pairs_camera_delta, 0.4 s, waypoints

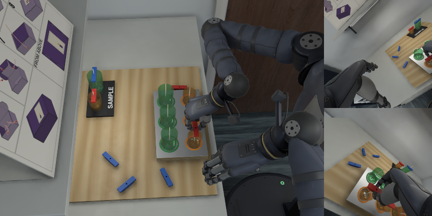R 110 64 1196, 0 58 81, -100 4 -2, 4, tips 15 33 124, 16 60 126, 7 45 63, -10 42 56, -22 42 51. L 167 144 874, 1 58 81, 100 -1 0, 96, tips 15 12 123, 21 -106 124, 4 -106 125, -13 -107 122, -28 -104 102. Camera 1140, 0 -58 -81

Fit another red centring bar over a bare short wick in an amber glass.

R: position x=+0 y=+18 z=+25 rotation rx=+0.0 ry=-0.3 rz=+0.3 grip=-4 thumb thumb_x=+1 thumb_y=+8 thumb_z=-2 index index_x=+1 index_y=-8 index_z=-2 middle middle_x=+0 middle_y=+0 middle_z=+0 ring ring_x=-1 ring_y=+0 ring_z=+1 little little_x=+1 little_y=-1 little_z=+1 | L: position x=+0 y=+0 z=+0
